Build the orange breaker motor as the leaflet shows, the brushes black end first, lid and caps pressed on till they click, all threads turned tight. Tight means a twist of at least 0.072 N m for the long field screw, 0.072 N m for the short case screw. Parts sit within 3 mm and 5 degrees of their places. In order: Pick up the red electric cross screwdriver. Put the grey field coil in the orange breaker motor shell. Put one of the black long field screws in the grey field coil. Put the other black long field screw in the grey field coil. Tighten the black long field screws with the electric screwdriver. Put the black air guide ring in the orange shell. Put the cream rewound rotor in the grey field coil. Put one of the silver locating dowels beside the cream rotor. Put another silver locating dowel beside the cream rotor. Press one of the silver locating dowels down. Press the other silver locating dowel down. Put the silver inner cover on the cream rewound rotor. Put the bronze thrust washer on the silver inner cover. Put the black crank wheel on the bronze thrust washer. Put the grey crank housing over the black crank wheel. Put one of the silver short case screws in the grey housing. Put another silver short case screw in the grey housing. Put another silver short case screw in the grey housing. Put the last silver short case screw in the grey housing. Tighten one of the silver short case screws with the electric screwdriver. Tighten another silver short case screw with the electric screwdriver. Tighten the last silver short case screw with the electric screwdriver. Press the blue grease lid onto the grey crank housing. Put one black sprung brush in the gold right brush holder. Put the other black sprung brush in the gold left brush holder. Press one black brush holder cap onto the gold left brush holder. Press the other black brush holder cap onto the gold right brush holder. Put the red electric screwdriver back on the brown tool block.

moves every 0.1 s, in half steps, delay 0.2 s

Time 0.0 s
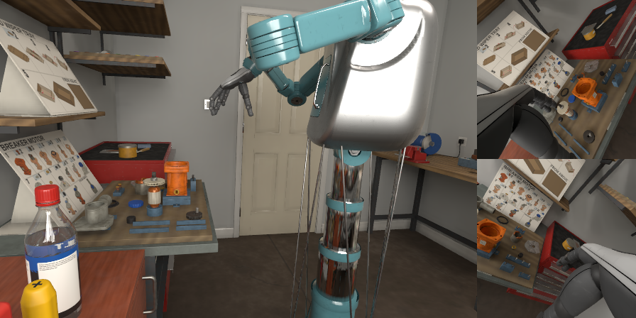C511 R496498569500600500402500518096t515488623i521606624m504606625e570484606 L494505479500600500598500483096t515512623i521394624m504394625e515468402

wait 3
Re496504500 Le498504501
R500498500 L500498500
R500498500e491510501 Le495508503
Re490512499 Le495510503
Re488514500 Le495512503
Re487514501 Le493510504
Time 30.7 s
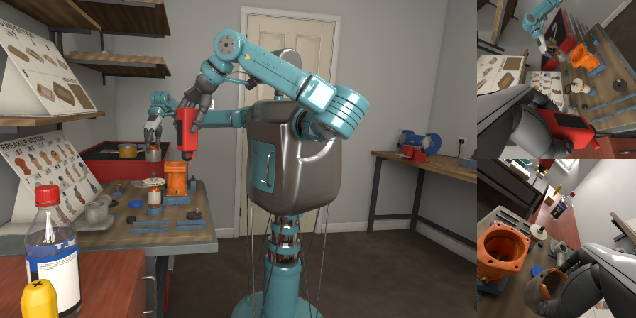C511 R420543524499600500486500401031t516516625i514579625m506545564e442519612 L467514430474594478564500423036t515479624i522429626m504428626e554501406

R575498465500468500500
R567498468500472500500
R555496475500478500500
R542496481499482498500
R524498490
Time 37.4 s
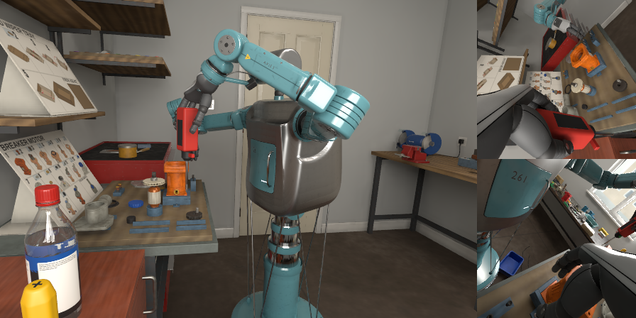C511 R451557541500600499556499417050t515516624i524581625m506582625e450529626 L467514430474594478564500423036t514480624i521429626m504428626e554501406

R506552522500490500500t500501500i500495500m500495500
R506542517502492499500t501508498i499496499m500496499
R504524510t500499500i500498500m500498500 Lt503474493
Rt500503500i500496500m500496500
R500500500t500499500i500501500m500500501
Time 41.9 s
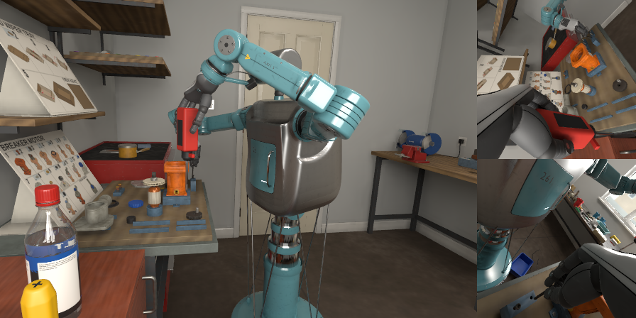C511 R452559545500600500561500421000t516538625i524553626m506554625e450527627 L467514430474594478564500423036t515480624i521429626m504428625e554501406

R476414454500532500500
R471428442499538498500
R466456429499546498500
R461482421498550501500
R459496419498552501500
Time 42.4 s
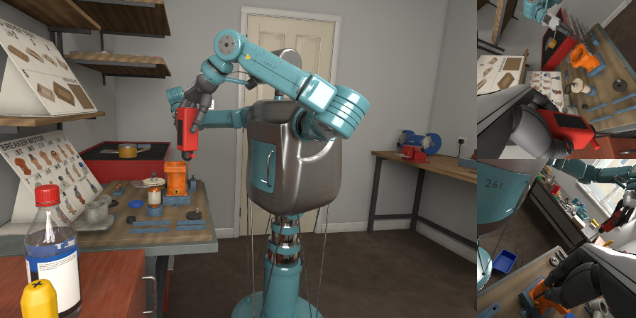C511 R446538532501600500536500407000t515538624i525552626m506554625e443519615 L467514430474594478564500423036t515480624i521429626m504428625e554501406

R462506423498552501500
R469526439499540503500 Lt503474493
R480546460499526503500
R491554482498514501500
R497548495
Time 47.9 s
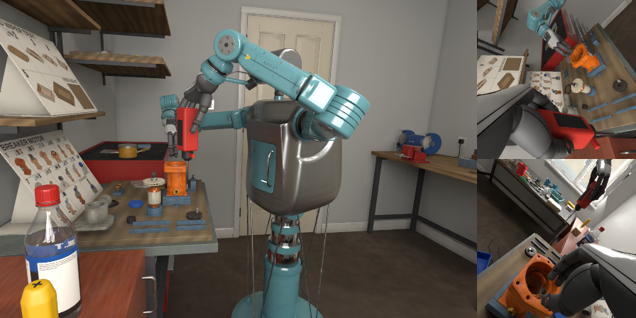C511 R439547522504600496526495403024t515527625i523566625m507566625e442524612 L467514430474594478564500423036t515480624i521429626m504428626e554501406

R517502551501448502500
R517502551502448503500
R517504551502448503500
R518508548501446502500e500498504
R519520549501446502500
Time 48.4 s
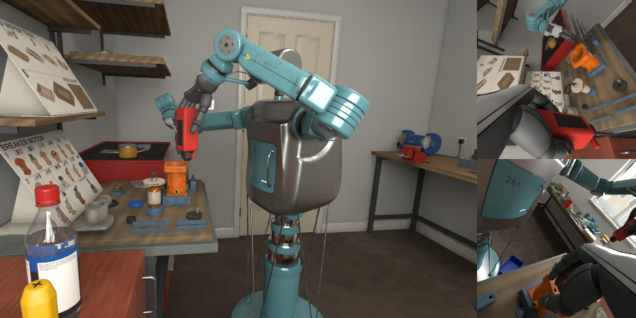C511 R444547535503600499568497427024t515527625i523566625m507566625e443525614 L467514430474594478564500423036t515480624i521429626m504428626e554501406

R519534549501448502500
R518556548501450502500
R517570546501452502500
R514572541501458502500
R512564535501464502500
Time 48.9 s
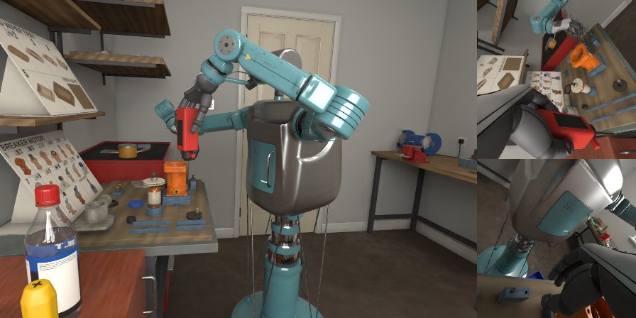C511 R449559548501600500594499467024t515527625i523566625m507566625e445530617 L467514430474594478564500423036t515480624i521429626m504428626e554501406

R511554529499470503500
R509542523499476503500
R505522511500486500500
R500508504
hold
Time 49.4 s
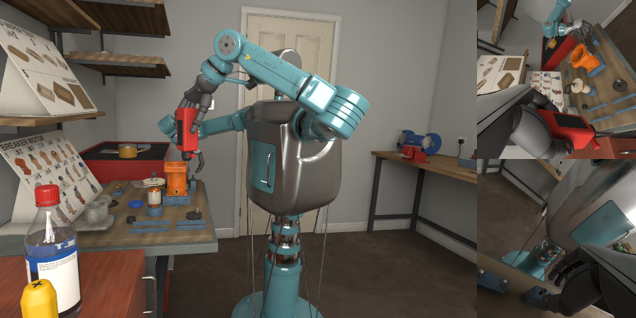C511 R451572555500600500600500491024t515527625i523566625m507566625e447534619 L467514430474594478564500423036t515480624i521429626m504428626e554501406

hold
R500510500
R500520500
R503522501
R503516501
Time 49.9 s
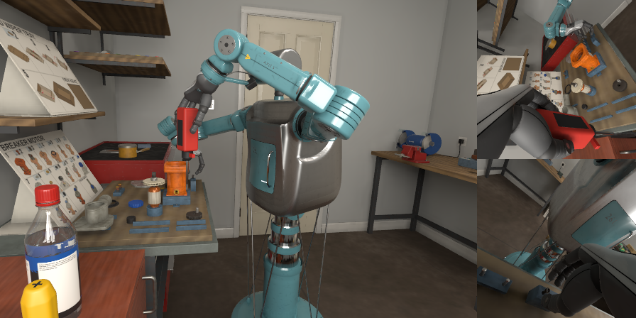C511 R451574555500600500600500491024t515527625i523566625m507566625e448535619 L467514430474594478564500423036t515480624i521429626m504428626e554501406

R500508500
hold
R500500500
hold
Rt500504500i500498500m500498500
Rt500507500i500496500m500496500
Rm500495500
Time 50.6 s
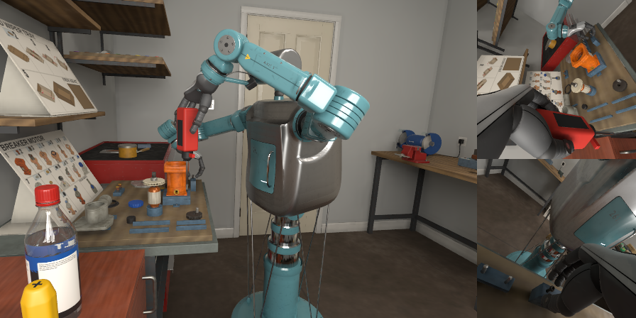C511 R451576555500600500600500491023t515528625i523566625m507566625e448536619 L467514430474594478564500423036t515480624i521429626m504428626e554501406

Rt500506500i500496500m500495500
Rt500505500i500496500m500495500
Rt500505500i500496500m500495500
Rt500505500i500496500m500495500
Rt500505500i500496500m500495500
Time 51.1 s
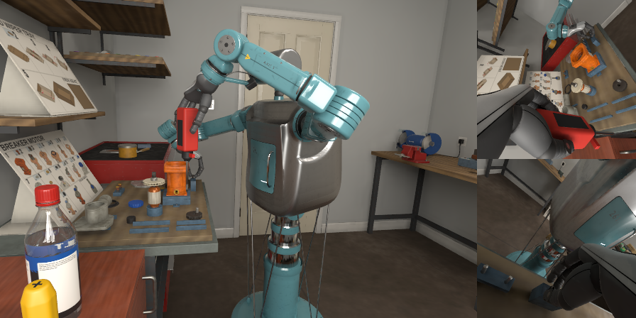C511 R451576555500600500600500491007t515537625i524560625m507559625e448536619 L467514430474594478564500423036t515480624i521429626m504428626e554501406

Rt500501500i500496500m500498500
Ri500495500m500501500
Ri500495500
Ri500495500
Rt500506498i500500499m500496498
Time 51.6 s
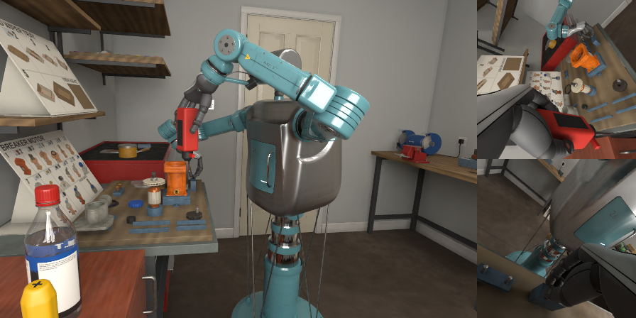C511 R451576555500600500600500491003t515538625i524554626m507557626e448536619 L467514430474594478564500423036t515480624i521429626m504428626e554501406

Rm500496499
Rt500506498i500501499
Rt500505499
hold
Ri499499500
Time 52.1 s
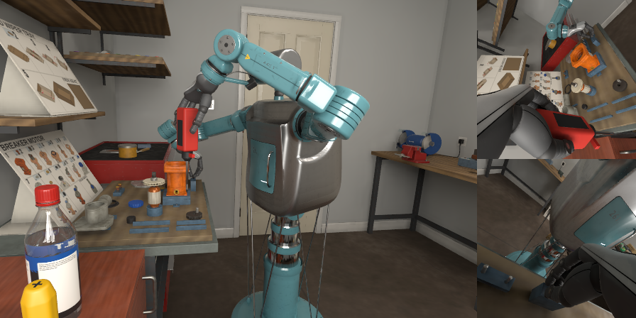C511 R451576555500600500600500491001t516540624i524554625m507556626e448536619 L467514430474594478564500423036t515480624i521429626m504428626e554501406

hold
hold
R500490500
R500478500e496484500
R500470500
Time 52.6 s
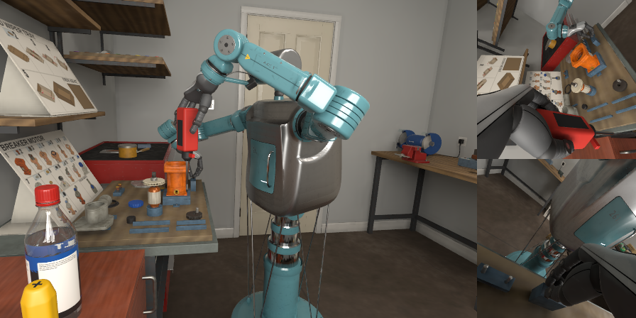C511 R451576555500600500600500491001t516540625i523554625m507556626e448536619 L467514430474594478564500423036t515480624i521429626m504428626e554501406

R501470502
R501470502
R500468500
R500468500
R501466497
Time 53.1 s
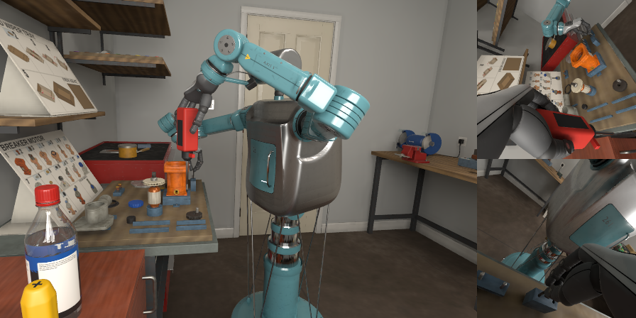C511 R451567555500600500600500491001t516540625i523554625m507556626e447532619 L467514430474594478564500423036t515480624i521429626m504428626e554501406

R499450484e487476482
R498434473e479458470
R498418463e476444461
R499412456e476436454
R497416445e478444441
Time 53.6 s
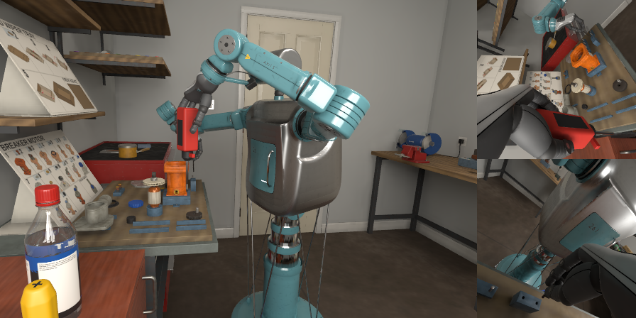C511 R451552550500600500600500491000t516540625i523554625m507556626e443523613 L467514430474594478564500423036t515480624i521429626m504428626e554501406

R494428433
R495454416e485462418
R495480404e490464412
R495494400e497474408
R493504405
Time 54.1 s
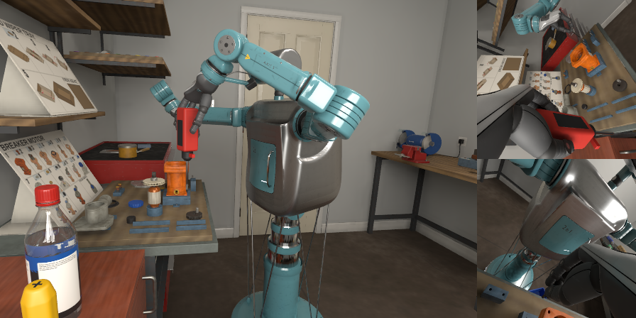C511 R449537530501600500600499491000t516540625i523554625m507556626e438511593 L467514430474594478564500423036t515480624i521429626m504428626e554501406

R495526428
R496546455
R497554480498502501500
R500548496t498504499m499496499
R500528500
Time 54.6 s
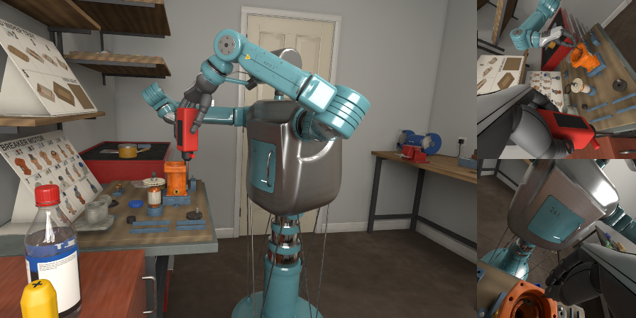C511 R448544514501600500600499491000t516540625i523554625m507556626e439513578 L467514430474594478564500423036t515480624i521429626m504428626e554501406

hold
Rt501503499m500499499
hold
hold
R497504502
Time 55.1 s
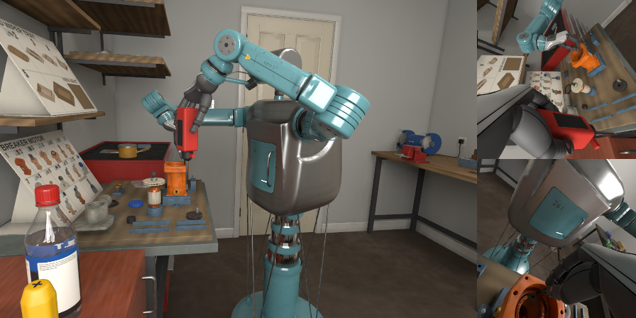C511 R448548514500600500600500490000t515544624i523554625m506554625e439515579 L467514430474594478564500423036t515480624i521429626m504428626e554501406

R490506504m500499500
R492510503
R496512500
R500508500
hold
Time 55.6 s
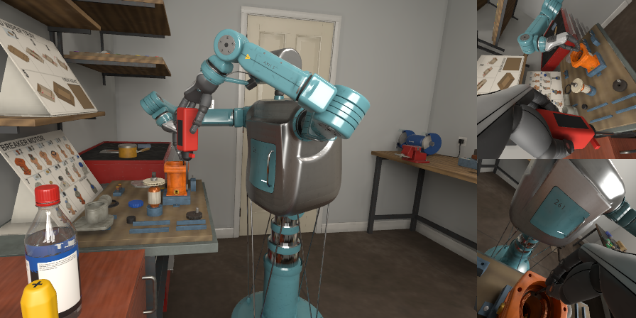C511 R447550514500600500600500490000t515544624i523554625m506553625e439516579 L467514430474594478564500423036t515480624i521429626m504428626e554501406

hold
hold
R500492500
R500486500
hold
hold
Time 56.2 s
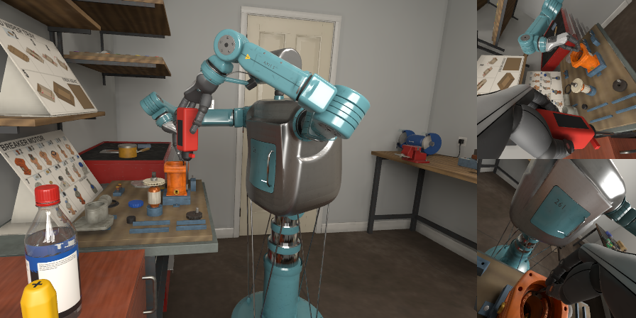C511 R447549514500600500600500490000t515544624i523554625m506553625e439516579 L467514430474594478564500423036t515480624i521429626m504428626e554501406

hold
R502506496
R505510492e500498496
R503512493
R502512499
hold
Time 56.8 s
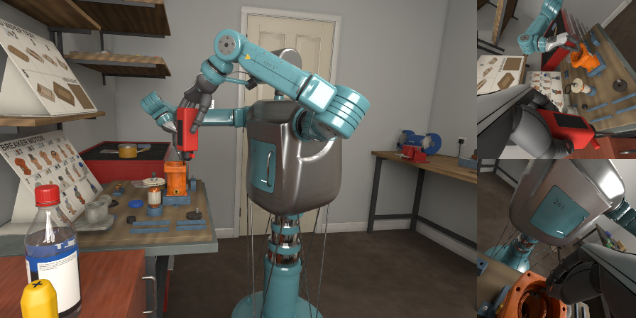C511 R447550513500600500600500490000t515544624i523554625m506553625e439516578 L467514430474594478564500423036t515480624i521429626m504428626e554501406

hold
R500500500
hold
Lt502474493i500519494
R499504503
R500508504
R500506504
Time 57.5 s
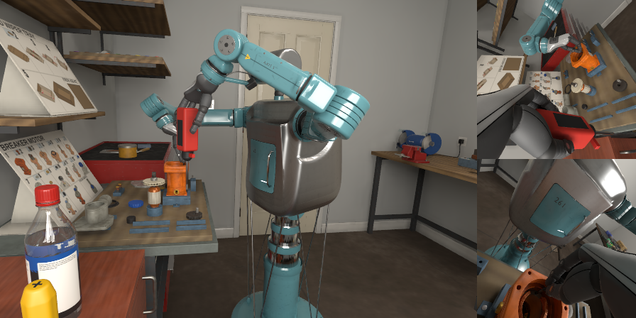C511 R448551513500600500600500490000t515544624i523554625m506553625e439516579 L467514430474594478564500423036t515480624i521429625m504428626e554501406

hold
hold
hold
R500498500
R499496498
hold
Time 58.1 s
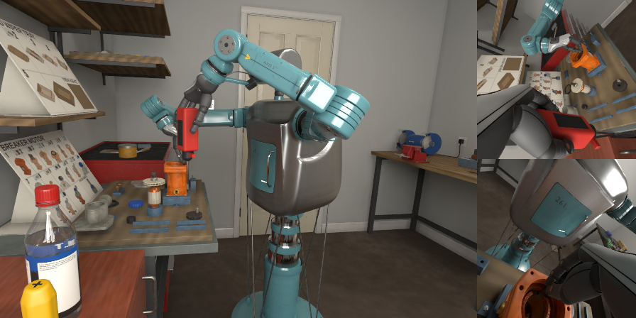C511 R448552514500600500600500490000t515544624i523554625m506553625e439517579 L467514430474594478564500423036t515480624i521429625m504428626e554501406

hold
hold
hold
R502502499
hold
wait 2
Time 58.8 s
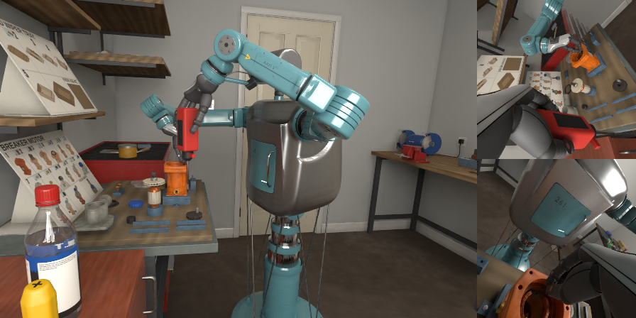C511 R448552513500600500600500490000t515544624i523554625m506553625e439517579 L467514430474594478564500423036t515480624i521429625m504428626e554501406

R500504500
R500508500
hold
hold
hold
Rt500501500m500501500
